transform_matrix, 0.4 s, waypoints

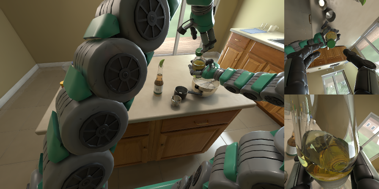R 597 -404 256, 93 37 -10, 35 -75 56, 6, tips 0 -17 142, 12 5 142, -12 7 143. L 491 -335 414, 36 -45 -82, 93 19 31, 60, tips 0 39 145, 12 -38 147, -12 -38 147. Camera 32 -15 584, 73 -13 -67, -17 -98 0
right matrix: -0.134 0.353 0.926 0.597 0.555 -0.747 0.365 -0.404 0.821 0.563 -0.096 0.256; gripper: 0.006; thumb: 0.000 -0.017 0.142; index: 0.012 0.005 0.142; middle: -0.012 0.007 0.143
left matrix: -0.020 0.933 0.360 0.491 0.874 0.192 -0.447 -0.335 -0.486 0.306 -0.819 0.414; gripper: 0.060; thumb: 0.000 0.039 0.145; index: 0.012 -0.038 0.147; middle: -0.012 -0.038 0.147

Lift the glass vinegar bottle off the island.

right matrix: -0.126 0.362 0.924 0.597 0.561 -0.742 0.367 -0.404 0.818 0.565 -0.110 0.257; gripper: 0.000; thumb: 0.000 0.005 0.133; index: 0.012 -0.004 0.139; middle: -0.012 -0.008 0.136
left matrix: -0.020 0.932 0.361 0.493 0.873 0.192 -0.448 -0.338 -0.487 0.306 -0.818 0.408; gripper: 0.053; thumb: 0.000 0.034 0.145; index: 0.012 -0.033 0.147; middle: -0.012 -0.033 0.147
